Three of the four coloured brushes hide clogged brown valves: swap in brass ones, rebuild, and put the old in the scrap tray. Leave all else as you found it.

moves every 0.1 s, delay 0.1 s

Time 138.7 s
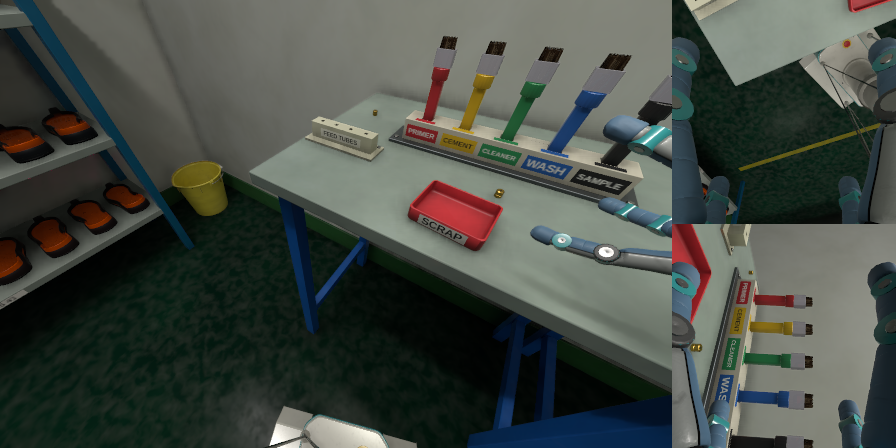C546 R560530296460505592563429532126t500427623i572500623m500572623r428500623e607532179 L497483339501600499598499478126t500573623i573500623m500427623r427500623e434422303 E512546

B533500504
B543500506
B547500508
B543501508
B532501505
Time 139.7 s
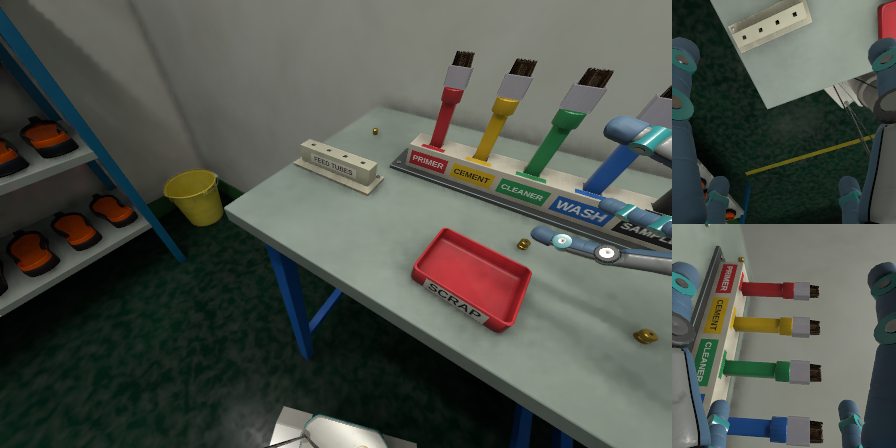C546 R560530295460505591563429531126t500427623i572500623m500572623r428500623e607532179 L497482339501600500598499478126t500573623i573500623m500427623r427500623e434422303 E512546

B518500441
L501499500 B521499431
B522497427
B524495426
B525493428
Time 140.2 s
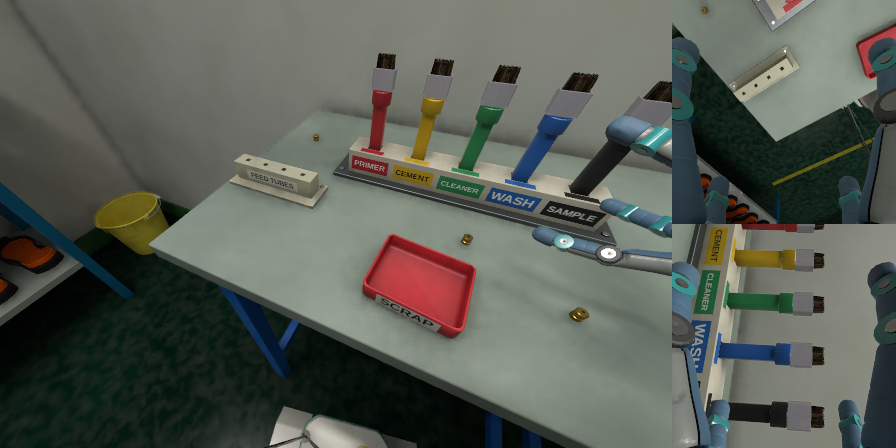C546 R561530295460505592563429532126t500427623i572500623m500572623r428500623e608532179 L498483339501600500598499478126t500573623i573500623m500427623r427500623e435422303 E512546

B524491438
B522489452
B520487462
B516485471
L500499499 B512484483
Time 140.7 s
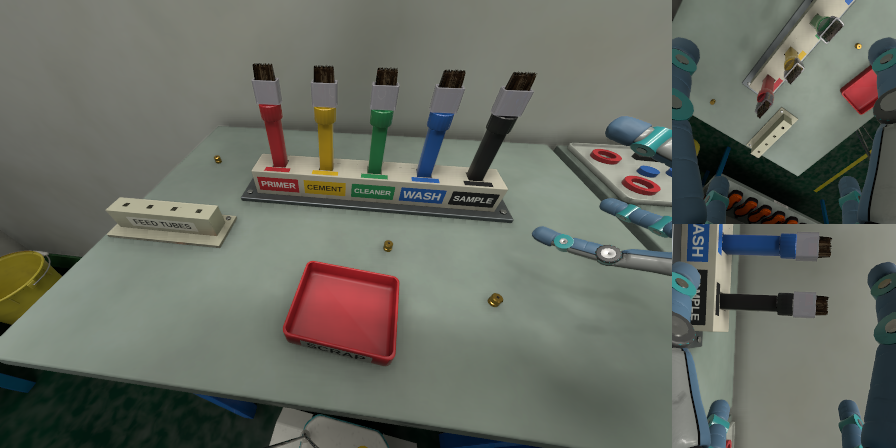C546 R561530295460505591563429532126t500427623i572500623m500572623r428500623e607532178 L498483339501600499598499478126t500573623i573500623m500427623r427500623e435422303 E512546

R499498500 L498498498 B508483497
B504482504
hold
R500499498
hold
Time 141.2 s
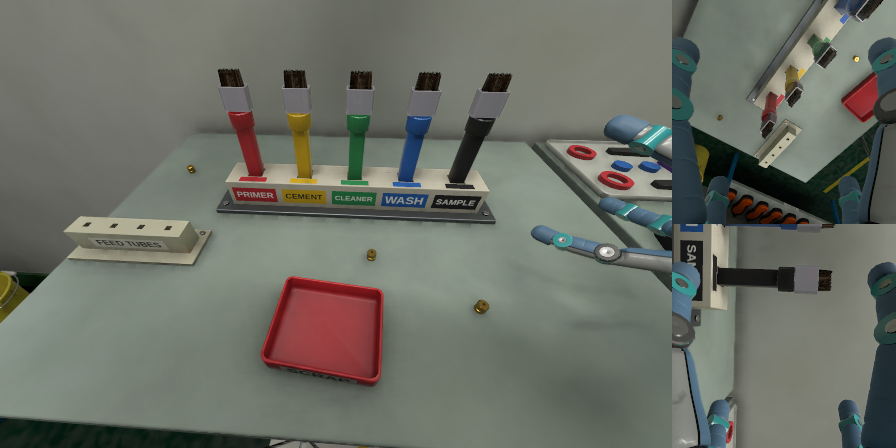C546 R561530296460505591563429532126t500427623i572500623m500572623r428500623e607532178 L497483339501600499598499479126t500573623i573500623m500427623r427500623e434422303 E512546

R500499499
hold
hold
hold
Rt500503500i497500500m500497500r503500500 L507499496500501500500t500497500i496500500m500503500r504500500 B500500500
